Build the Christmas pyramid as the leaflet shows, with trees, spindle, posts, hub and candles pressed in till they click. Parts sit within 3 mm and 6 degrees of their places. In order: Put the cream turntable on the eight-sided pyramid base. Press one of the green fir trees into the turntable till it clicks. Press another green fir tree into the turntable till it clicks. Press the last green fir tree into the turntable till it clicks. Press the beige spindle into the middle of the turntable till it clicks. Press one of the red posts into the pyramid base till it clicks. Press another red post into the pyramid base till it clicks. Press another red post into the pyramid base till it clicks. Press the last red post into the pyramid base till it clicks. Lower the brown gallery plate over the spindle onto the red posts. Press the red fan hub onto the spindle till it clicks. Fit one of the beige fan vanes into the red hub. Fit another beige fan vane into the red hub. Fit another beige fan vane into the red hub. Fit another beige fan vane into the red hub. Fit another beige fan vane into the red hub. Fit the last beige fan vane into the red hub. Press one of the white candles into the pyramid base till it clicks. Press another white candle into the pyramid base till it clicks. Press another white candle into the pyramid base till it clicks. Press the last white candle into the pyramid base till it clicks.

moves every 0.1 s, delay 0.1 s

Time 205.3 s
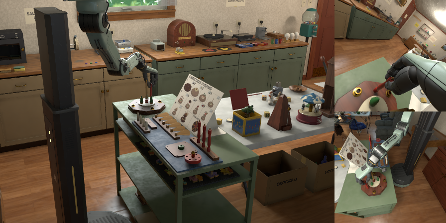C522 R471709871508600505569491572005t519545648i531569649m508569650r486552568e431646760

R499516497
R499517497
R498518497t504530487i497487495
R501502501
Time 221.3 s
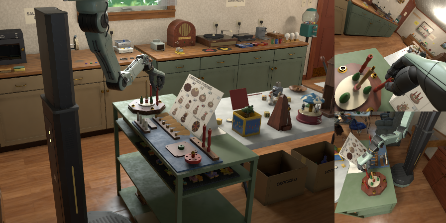C522 R484706846507600504569493572006t519544648i531568649m508570649r486552567e432660739

R500505500
R500504500
hold
hold
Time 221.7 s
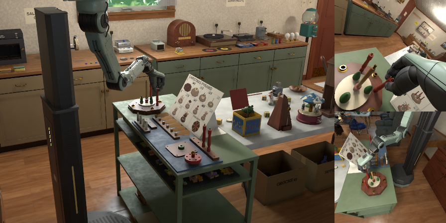C522 R484708846507600504569493572006t519544648i531568649m508570649r486552567e432660738

Rt503520492i498492497m499488495
R500503500t504527489i497488496m499485493
R500505499m499484493
R499507498t504527489i497487495
R499509498
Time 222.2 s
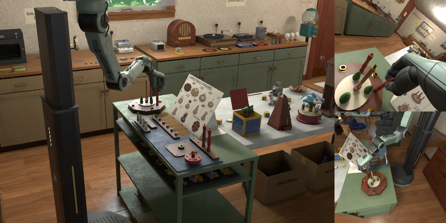C522 R484708846507600504569492572005t519544648i530568649m508570649r486552567e432660738

R499512499
R499514499
R499515498
R498517497
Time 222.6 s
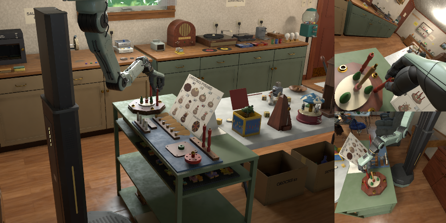C522 R483709846508600505569491572005t519544648i530568649m508570649r486552567e432660738

R501501501499500500500
R501501501
hold
Rt504528488i498489495m499486493
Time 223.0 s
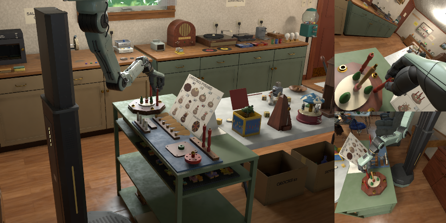C522 R484709846508600504569492572005t519544648i530567649m508569649r486552567e432660738

hold
hold
R500502500499500501500t502520493i498491497m499490496
Rt501506498i499498499m500497499
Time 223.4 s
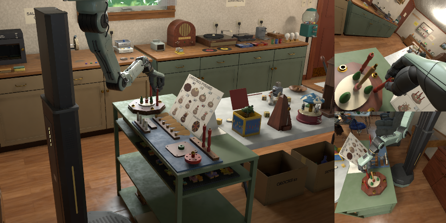C522 R484709846508600504569492572005t519544648i530568649m508569649r486552567e432660738

Rt500499500i500501500m501500500
Rm500501500
Rt500499500i500501500
Rm500500499
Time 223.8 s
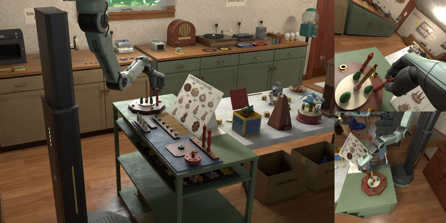C522 R484709846507600504569493572009t519542648i531570649m509571650r486552567e432660738

Rt500497500i500503500m500503500
R500500499t500492500i500508500m500507500r500498504
Rt500491500i500510500m500509500r500497507
Rt500494501i500507501m500505500r500498509
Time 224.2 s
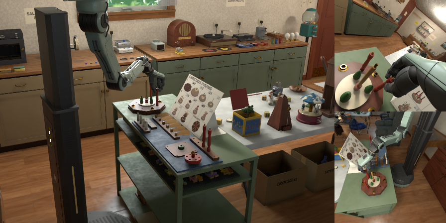C522 R483709846507600503569493572013t519540648i531572649m508573650r486552567e432660738

Ri500502500m500501500r500499507
Ri500499500r500500505
R500498500t501501500i500499500
R500493500r500500502
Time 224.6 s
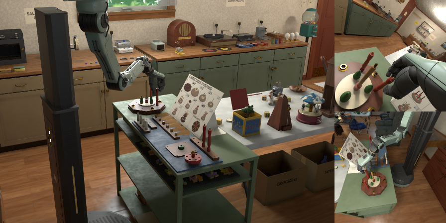C522 R484709846507600503569493572028t519533649i531580650m508580650r487549577e432660738

R500487500
R500480500
R501478499t500498500i500502500m500502500
R505484493
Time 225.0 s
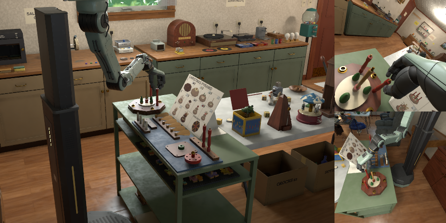C522 R484705846507600504569493572026t520533649i531579650m508579650r487549579e432660739

R511491485
R518494474
R524493464
R528493459
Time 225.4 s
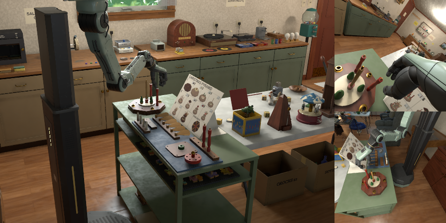C522 R488698839507600504569493572030t519531649i531581650m508581650r487549579e434662735

R529493456
R528494456
R528494456500500501500
R527495455
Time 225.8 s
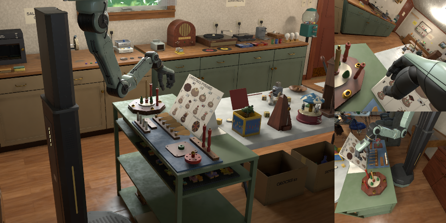C522 R501695821507600504569492572030t519531649i531581650m508581650r487549580e435666724

R526496454500501500500
R524498452
R522500452
R519503451500500501500
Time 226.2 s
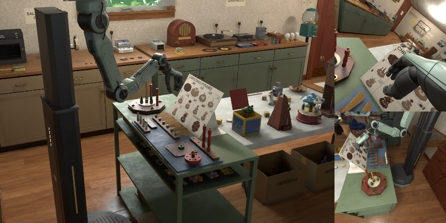C522 R513693801506600505569492572030t519531649i531581650m508581650r487549580e436668714

R516504450
R514505449
R513506449
R514506450
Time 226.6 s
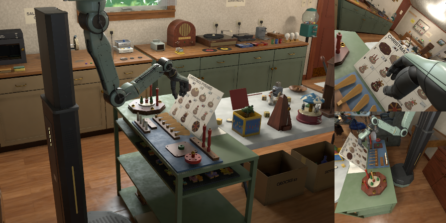C522 R520694781505600506569492572030t519531649i531581650m508581650r487549580e434670705

R515506450
R516505450
R517504450
R518502450
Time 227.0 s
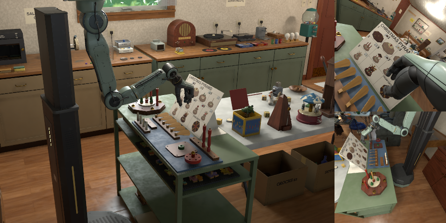C522 R527697756505600505569492572030t519531649i531581650m508581650r487549580e431671699

R519502450499499501500
R520501451
R520501451
R521501452
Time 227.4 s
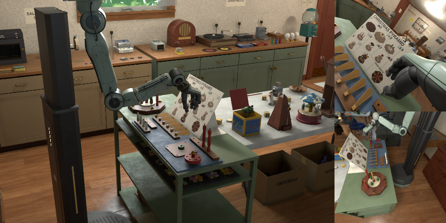C522 R536698734505600506568493572030t519531649i531581650m508581650r487549580e435671695

R522500452
R522500452
R521500453
R518499460
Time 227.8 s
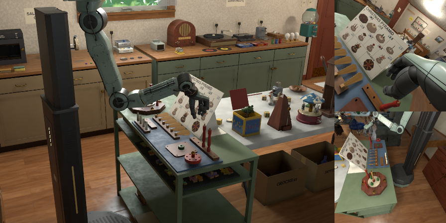C522 R546698713505600505569493572030t519531649i531581650m508581650r487549580e444669690

R515499469
R509502482
R504504492
hold
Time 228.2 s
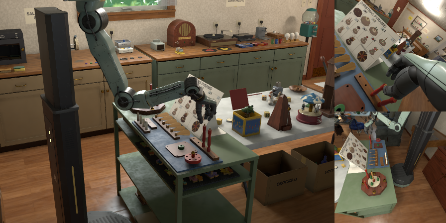C522 R552699699504600505569493572030t519531649i531581650m508581650r487549580e451666686

hold
hold
hold
hold
R500505500
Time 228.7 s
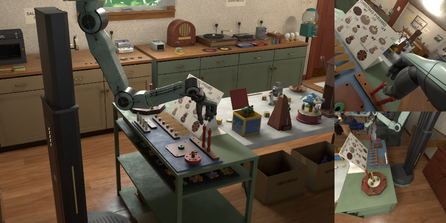C522 R553699699505600505569493572030t519531649i531581650m508581650r487549580e451666686

R499510500500501499500
R499515500
R500517500t500503500i500499500m500499500
R500516500t500506500i500496500m500495500
